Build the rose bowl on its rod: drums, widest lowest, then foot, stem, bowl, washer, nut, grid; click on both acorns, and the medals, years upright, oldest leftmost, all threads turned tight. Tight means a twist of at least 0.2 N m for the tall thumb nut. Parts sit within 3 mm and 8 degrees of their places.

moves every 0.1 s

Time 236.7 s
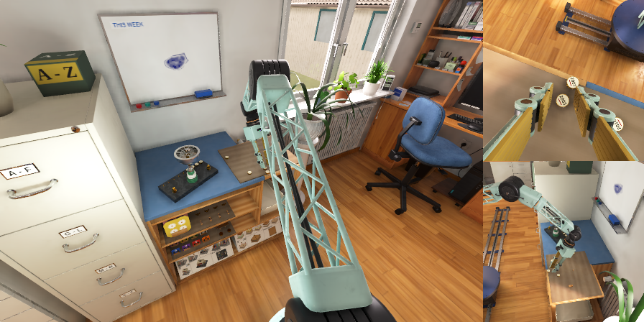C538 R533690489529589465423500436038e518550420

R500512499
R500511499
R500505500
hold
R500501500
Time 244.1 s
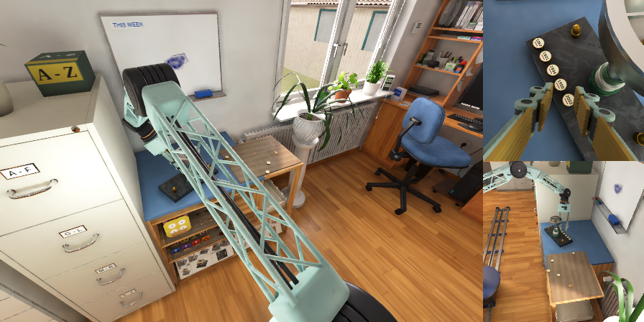C538 R411683477542590512523502403037e439547387

R503493548508525511500
R516499546509531514500
R527501534509532515500
R537500521508533516500
R543500512507533515500
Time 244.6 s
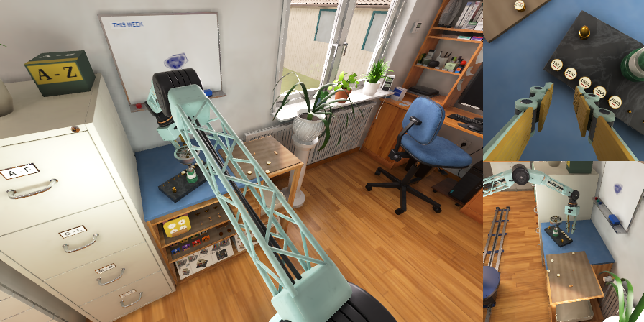C538 R421681496527596506468515406037e454550399

R550500504505534515500
R552499498504534514500
R556498494502535514500
R556499491499535513500
R558499491497535513500
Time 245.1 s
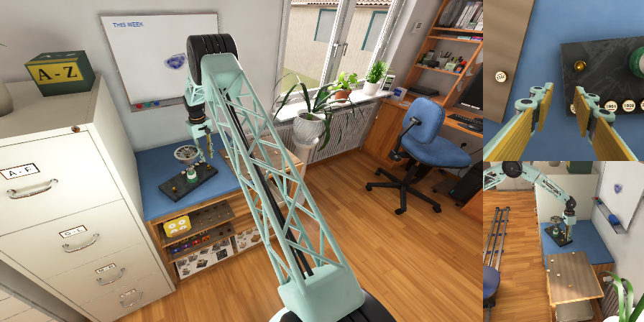C538 R448681495506600503416507446037e479530402

R558500491496535512500
R558500491494534511500
R558500491492534511500
R558500490491534511500
R558499490490534510500
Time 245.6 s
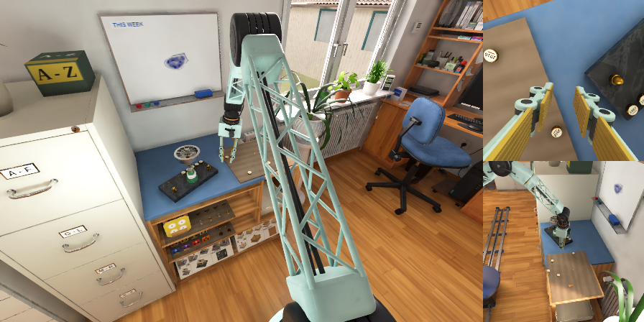C538 R479681489485599498401485508037e508520404

R557500491488534510500
R557502491487533510500
R558501491486533509500
R557501491484532508500
R557503491483532508500
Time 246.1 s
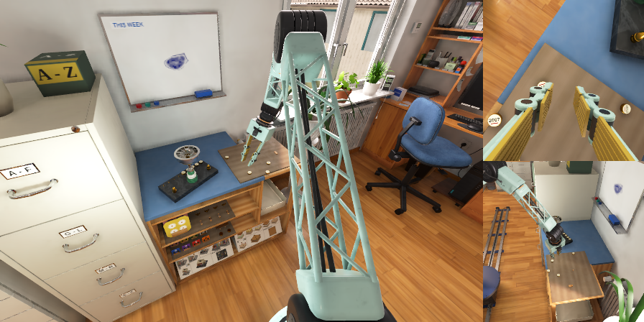C538 R510681484465593492430479568037e537520407

R557506490482531508500
R555509491482529507500
R549515493483525506500
R533519494488517504500
R518519496493509502500
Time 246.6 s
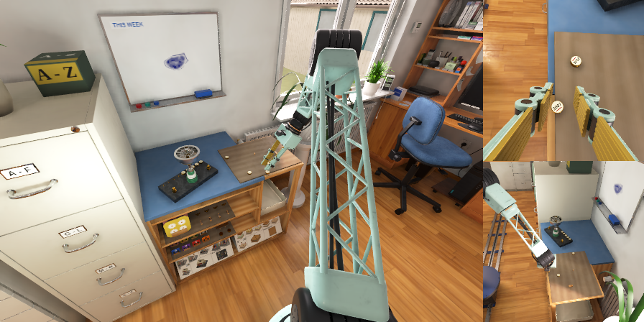C538 R535687480449585488473498596037e562531409

R506513499
hold
hold
R499499500500500500500
hold
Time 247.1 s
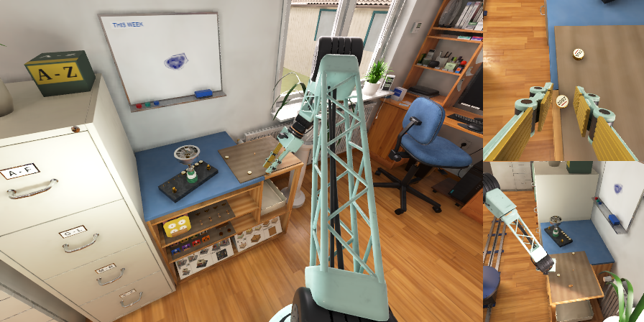C538 R537690479447584487476500597037e564534411

hold
R500507500
R500513500500499500500
R500512500
R500505500
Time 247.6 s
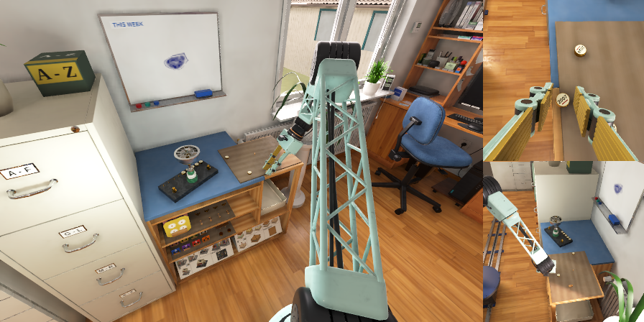C538 R537694479447584486475500597037e564537412

hold
R500501500501500499475
hold
R500499500500500500500
hold
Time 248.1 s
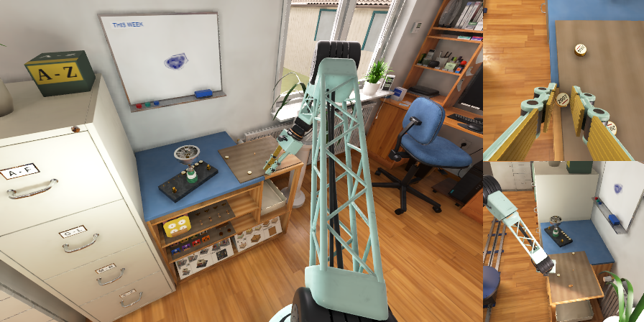C538 R537694479448584486475500597023e564536412

hold
hold
hold
hold
R499490500
R497478501500499500500
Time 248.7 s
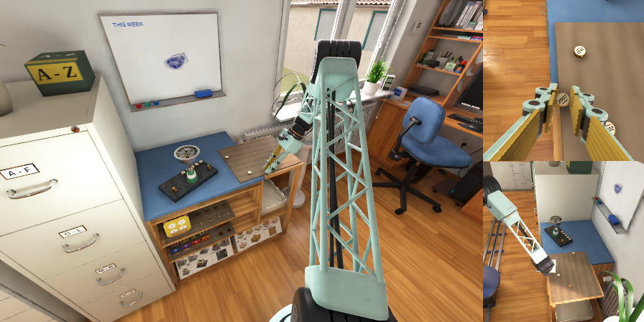C538 R537693479448584486475500597022e564536411

R489464502500497499500
R477459503500494499500
R460466505500489500500
R447479508500484500500
R439494511500482501500
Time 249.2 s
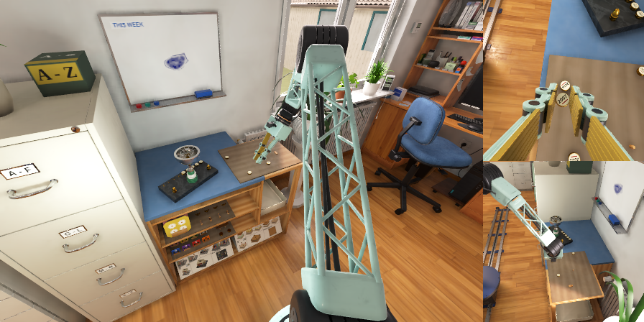C538 R519675482452585479457499590022e551527409

R436501510500483502500
R436505510501484503500
R436506510501484503500
R437506510502484502500
R436505510502484502500
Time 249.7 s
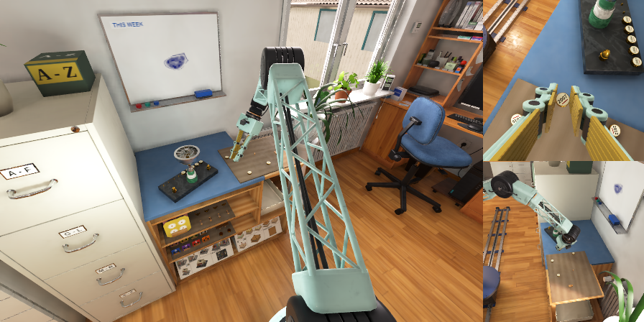C538 R485677488460585465431497573022e527541417

R436505510503484502500
R436506510504484502500
R437506509505485502500
R437505510506486502500
R436505510507486503500
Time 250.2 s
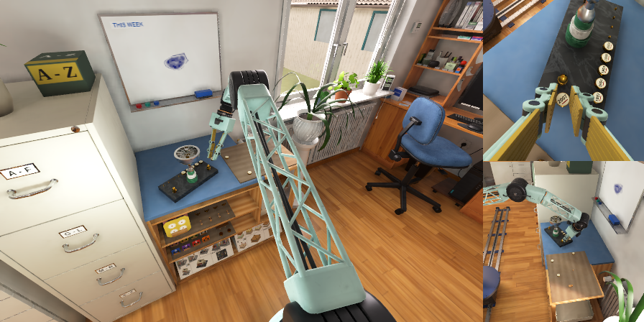C538 R452679494470587461413492549022e502558420

R436506510508486503500
R436506510509486502500
R437506509509486502500
R440507500507485501500
R445507488504485499500
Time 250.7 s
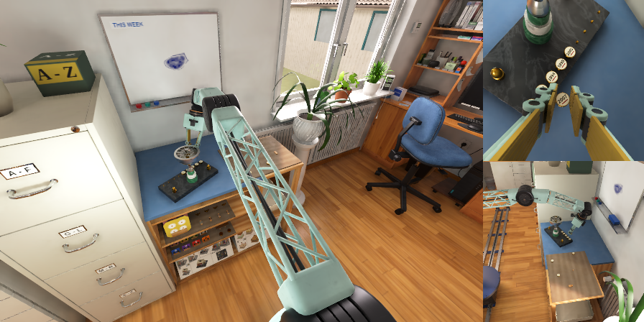C538 R419682496480591465403487521022e479578418

R457506469498484497500
R470506452492484494500
R485505444487487493500
R495504445486490492500
R501507459489494495500
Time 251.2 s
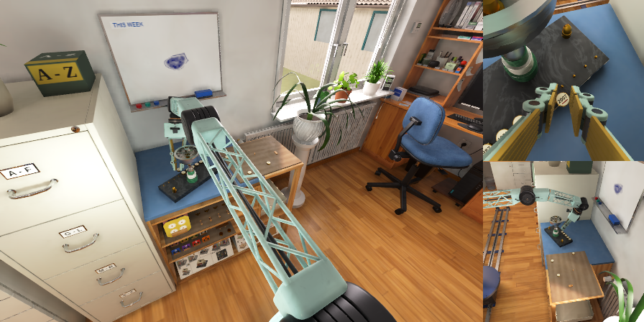C538 R408684473499587450400498499022e461586412

R502510473493496497500
R503508487
R502504496498500499500
hold
hold
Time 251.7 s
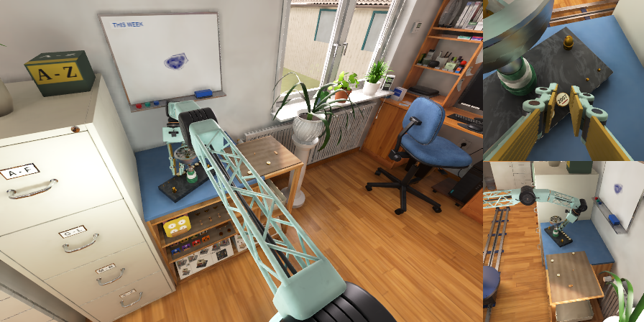C538 R408687468502584446400500497022e459587411

R501502500
R500504501500499500500
R500506501
R500506500
R501506500
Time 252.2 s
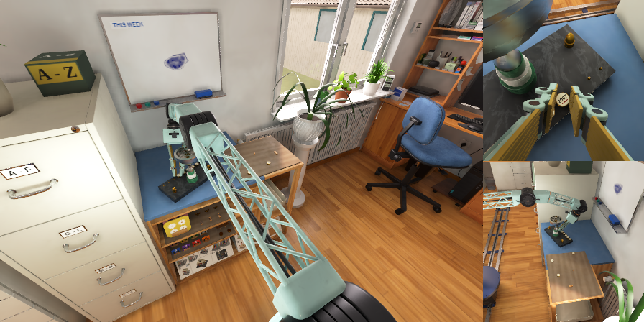C538 R408689468502584446400500496022e459591411

R500505500
R500505499
R500506499
R500507499
R500508499
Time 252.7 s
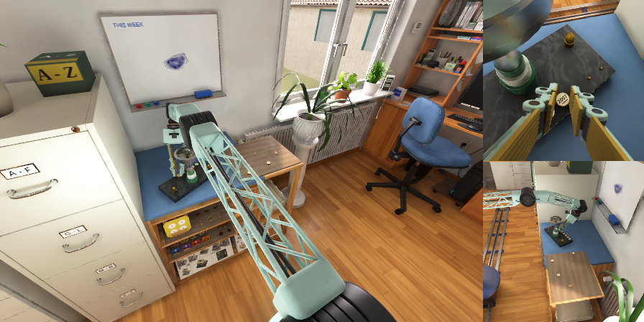C538 R408689468502584446400500496022e459591411

hold
hold
R501503500
R501500501
hold
hold
R500501500
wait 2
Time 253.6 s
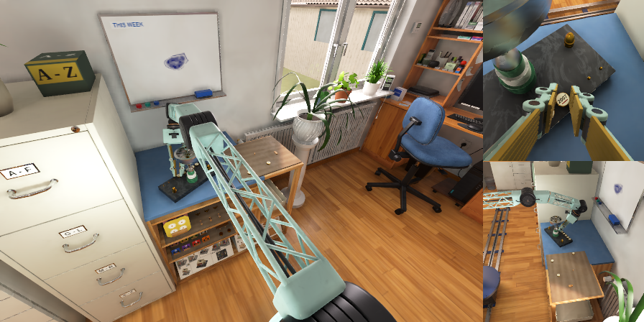C538 R408689468502584446400500496022e459591411

R501501501500500500510
R501501501500500500507
hold
hold
hold
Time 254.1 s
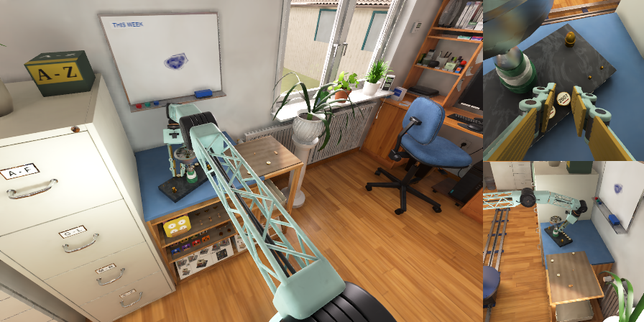C538 R408689468502584446400500496029e459591411

hold
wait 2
R500494500
R500488501
R503483506501501500500
R508484513501503499508
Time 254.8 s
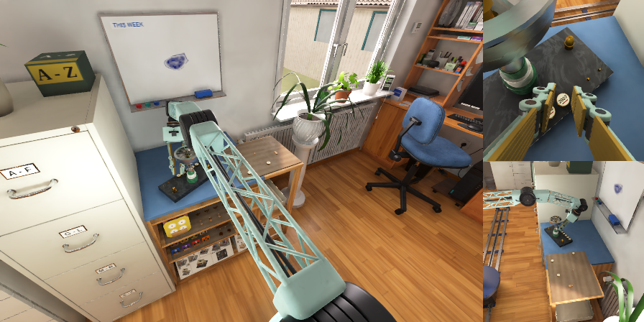C538 R409685469502585447400500497029e460589411

R522486524503506498500
R536492532505510498500
R546496535506513498500
R549501536507514498500
R549504536507515498500
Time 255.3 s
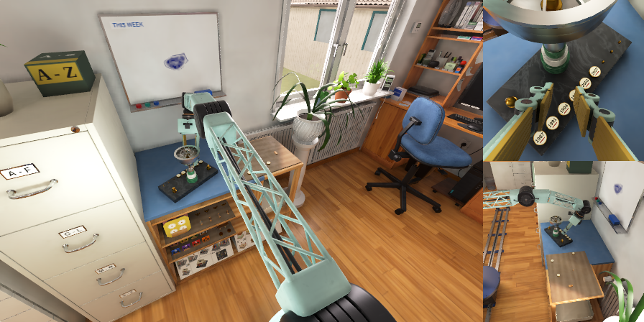C538 R428682484496588453401504516037e473581416

R551502536508515498500
R551504536508515498500
R551504535508515498500
R550506535508515498500
R550506535508515498500
